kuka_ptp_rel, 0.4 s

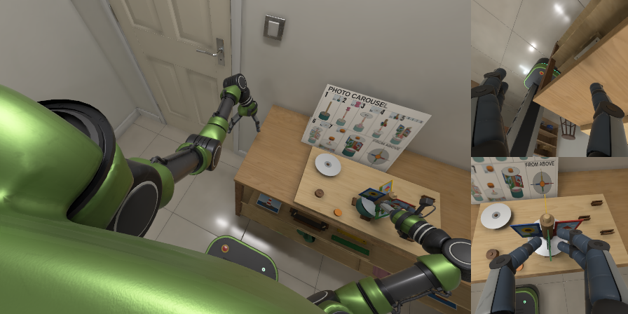R joints 40 -5 122 56 -103 54, 492 -380 205, 70 -7 -71, -3 -100 7, 23, tips 0 -21 146, 12 20 147, -12 20 146. L joints 9 35 58 34 -91 121, 638 251 98, -30 -2 -95, 53 -84 -15, 126, tips 0 75 145, 12 -74 147, -12 -74 147. Torso joints 662. Base. Camera 93 29 870, 44 22 -87, 44 -90 0

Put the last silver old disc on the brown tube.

R: PTP_REL {A1 -5.17, A2 1.84, A3 3.44, A4 -2.17, A5 1.29, A6 11.52}
R: GRIP(59.5)
R: SET_thumb({thumb_x 0.0, thumb_y -21.0, thumb_z 0.0})
R: SET_index({index_x 0.0, index_y 20.5, index_z -0.1})
R: SET_middle({middle_x 0.0, middle_y 20.6, middle_z 1.2})
L: PTP_REL {A1 0.01, A2 0.02, A3 -0.07, A4 0.00, A5 0.02, A6 -0.03}
